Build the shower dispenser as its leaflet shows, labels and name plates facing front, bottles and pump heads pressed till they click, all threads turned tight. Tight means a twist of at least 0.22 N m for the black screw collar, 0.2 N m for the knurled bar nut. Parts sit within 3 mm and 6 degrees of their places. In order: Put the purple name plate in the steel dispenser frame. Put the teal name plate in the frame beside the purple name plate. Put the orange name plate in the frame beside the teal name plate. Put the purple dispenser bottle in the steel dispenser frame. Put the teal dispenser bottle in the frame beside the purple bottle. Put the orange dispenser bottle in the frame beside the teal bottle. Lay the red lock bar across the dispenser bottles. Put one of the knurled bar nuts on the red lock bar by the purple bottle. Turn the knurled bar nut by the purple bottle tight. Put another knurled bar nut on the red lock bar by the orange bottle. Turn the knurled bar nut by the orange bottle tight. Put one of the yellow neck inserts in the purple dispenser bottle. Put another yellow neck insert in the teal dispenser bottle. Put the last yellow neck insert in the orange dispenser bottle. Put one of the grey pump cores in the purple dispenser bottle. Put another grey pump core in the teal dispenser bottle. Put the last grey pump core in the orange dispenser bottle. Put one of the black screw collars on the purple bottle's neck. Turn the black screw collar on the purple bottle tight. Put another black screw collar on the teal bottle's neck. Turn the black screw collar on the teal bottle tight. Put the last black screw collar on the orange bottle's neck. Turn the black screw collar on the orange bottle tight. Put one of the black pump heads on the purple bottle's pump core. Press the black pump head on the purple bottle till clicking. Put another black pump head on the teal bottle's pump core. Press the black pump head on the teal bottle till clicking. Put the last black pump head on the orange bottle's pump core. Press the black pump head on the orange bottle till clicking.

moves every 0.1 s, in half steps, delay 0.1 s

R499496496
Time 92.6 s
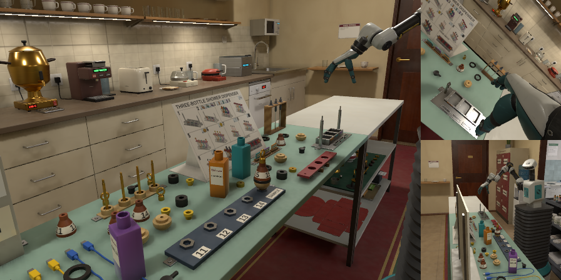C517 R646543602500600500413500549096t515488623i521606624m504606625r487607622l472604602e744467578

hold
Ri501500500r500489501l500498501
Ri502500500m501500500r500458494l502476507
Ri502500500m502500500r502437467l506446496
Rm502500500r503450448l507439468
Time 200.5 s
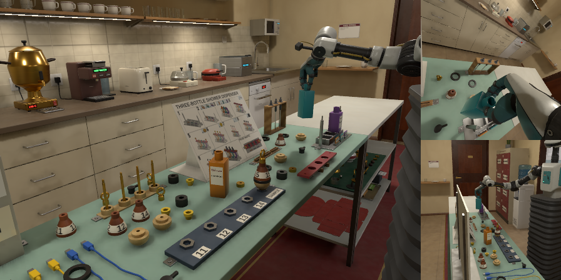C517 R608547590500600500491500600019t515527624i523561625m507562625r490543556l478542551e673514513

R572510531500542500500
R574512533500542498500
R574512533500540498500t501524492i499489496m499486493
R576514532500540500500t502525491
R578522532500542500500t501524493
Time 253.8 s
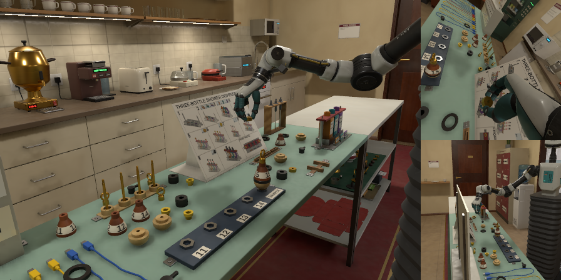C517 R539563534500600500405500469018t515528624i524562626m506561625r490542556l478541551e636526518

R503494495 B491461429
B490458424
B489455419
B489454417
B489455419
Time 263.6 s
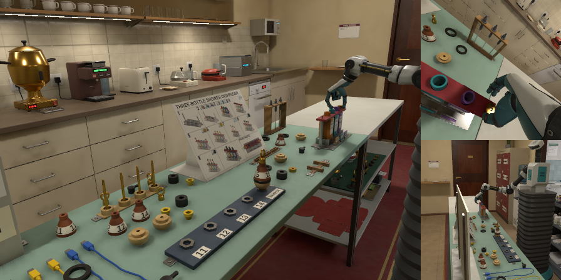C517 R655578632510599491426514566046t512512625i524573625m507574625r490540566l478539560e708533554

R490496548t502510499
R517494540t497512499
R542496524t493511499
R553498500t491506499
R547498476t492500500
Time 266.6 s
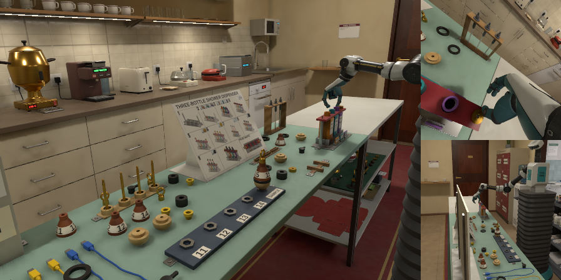C517 R658578640510599491426513566029t515530623i524573625m507574625r490540566l478539560e711530557

R503498457t499492501
R497498466t502489502
Rt507490502
Rt506496501
Rt503499500
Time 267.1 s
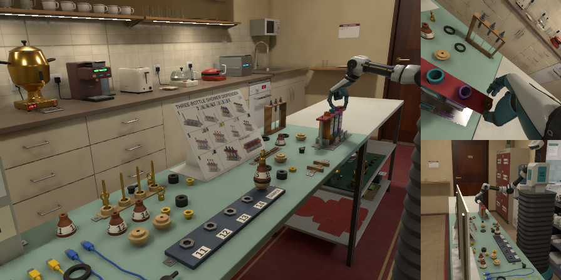C517 R660578633510599491426513566041t513518625i524573625m507574625r490540566l478539560e715533554

Rt501502500
Rt500503500
hold
R502494498t500503500
hold
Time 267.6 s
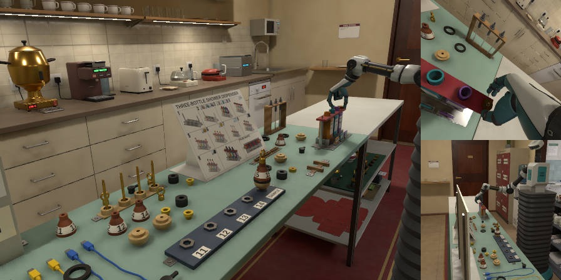C517 R660578633510599491426514566039t515519625i524573625m507574625r490540566l478539560e715533554

Rt500503499
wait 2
R500496498
R500490498500492500500
R500478498501478504500t499503500
R505470495503466506500
R516474485503460508500
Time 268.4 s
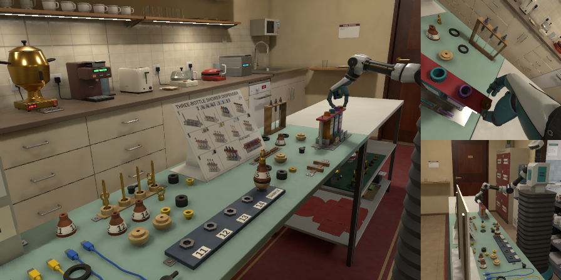C517 R660575633509599493418512556037t515521624i524573625m507574625r490540566l478539560e717531556

R521486480503460506500t500501500
R514492488501460506500t500499500
R505494493501460506500t500498500
R500496498501460508500
R500500498501460508500
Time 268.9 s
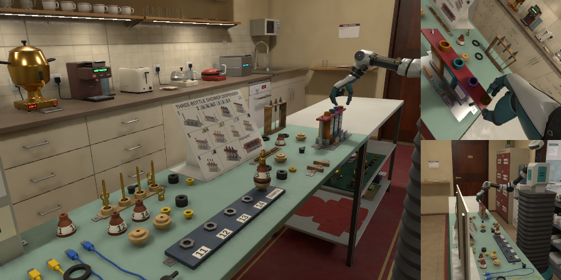C517 R663574631506600497403506525038t514521624i524573625m507574625r490540566l478539560e723528559

R502506498501460508500
R502510498503460506500
R502512498503460506500
R499508496503466506500
R497504496
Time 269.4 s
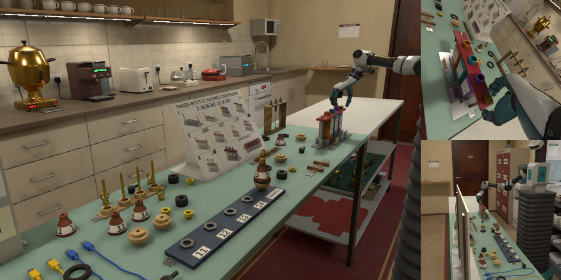C517 R663577632500600500400500492038t514520624i524573625m507574625r490540566l478539560e717523563

R497498496500494500500
hold
hold
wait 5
R501496494
hold
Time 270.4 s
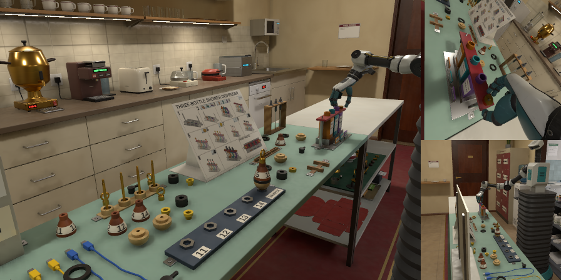C517 R663577632500600500401500489038t514520624i524573625m507574625r490540566l478539560e716523564

R501496496
R500496498
Rt501505500i500496500m500495500
Ri500495500
Rm500495500
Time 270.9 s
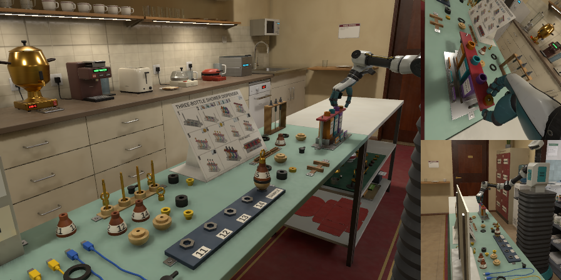C517 R663577631500600500401500489033t515523624i524571625m507571625r490540566l478539560e716523563

Rt500504500i500495500m500495500
Rt500504500i500495500m500495500
Rt500504500i499500500m500499500
Rt500504500i500501500m500501500
Rt500504500
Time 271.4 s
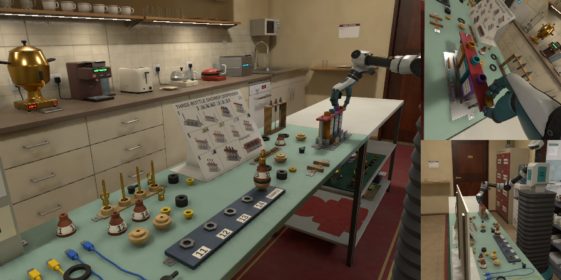C517 R662577631500600500401500489023t515529624i524567626m507567626r490540566l478539560e716523563

Rt500504500
Rt500504500
Rt500504499i499496499m500496499
Rt501516494i498490497m499490496r500501498l501500498
Rt503527488i498484495m499484493r500500497
Rt504531486i498483495m499483493r500500497l501501497
Rm500485494r500500497
Rr500500497l501500498
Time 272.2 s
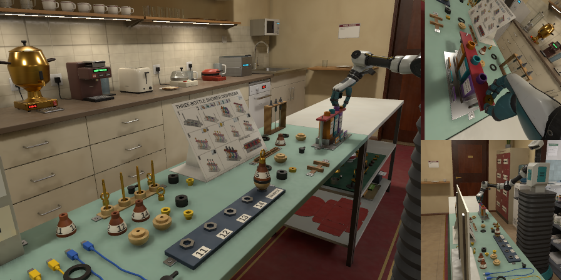C517 R663578631500600500401500489017t516534624i524566625m506566625r490540562l479540556e716523563

R499494496500502500500r500500497l500500498
R499494496500514500500r500500497l500500498
R501494496500530500500
R501494496502540500500t503530486r500501497l500501498
R501494496502542500500
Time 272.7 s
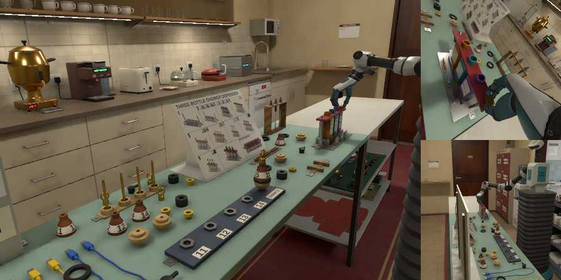C517 R663577631500600500400500506017t513534624i525565625m507566625r491540558l479540553e721526561

R500496498500542500500
R500496498500542502500t508530486m499483493r499501499l500501498
R500494498502542500500
R500494498502544500500
R500494498500544500500t510529487r500502499
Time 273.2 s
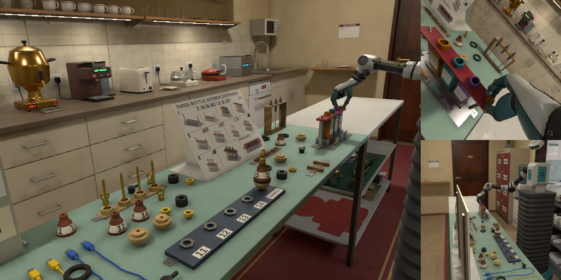C517 R663577631500600500409500541016t511534623i525565625m507566625r490542557l478542551e728531555

R500494498500544500500
R500496498500542500500t511530486i496484494
R499496496500542500500
R499494496500544500500t513530486
R500494498500544498500
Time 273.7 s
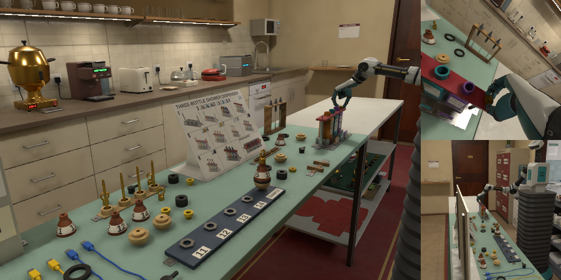C517 R662577631499600500432500573016t510534623i524565625m507565625r490543556l478542551e728536550

R500494498500544498500
R499496496502544500500
R499496496502544500500t515531485m498485493
R499494496500544500500
R499494496500542500500
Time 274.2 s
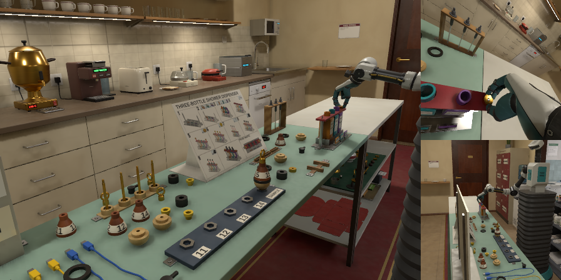C517 R663577631499600500462500593013t509535623i525566625m505562624r490543556l478542551e722540545

R497494496500542500500t517530486i496482494m500490496
R497494496500544498500
R491494495498544500500t517529486i497481493m500495498
R489494496500542500500i497480493m500499500
R487494496500540500500i497479492m500502501
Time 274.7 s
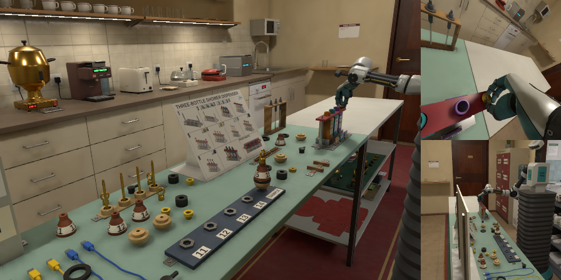C517 R664578631500600500498500600007t511538622i524567625m506555621r490543556l478542551e713542542

R488494498500528500500
Rt508528487i497480494m500493497
hold
hold
Rt512523489i497480493m500493497
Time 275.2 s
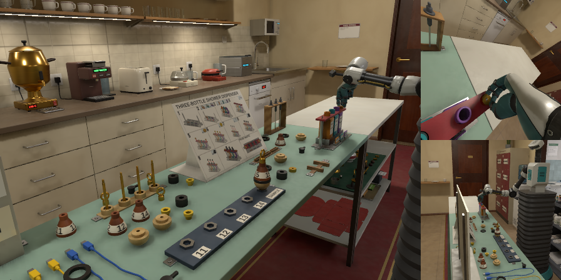C517 R663577631501600501507499600000t506549618i524564625m506556622r490543556l478542551e709542542

Rt511518491
R491500493m499490496
Rt511515493i497483494m499492496l500500501
Rt510500500i498494498m500501499r500498504
Rt506479505i500506500m500513501r500496505l501498505
Rt504471506i500512500m500517502r500498508l501498507
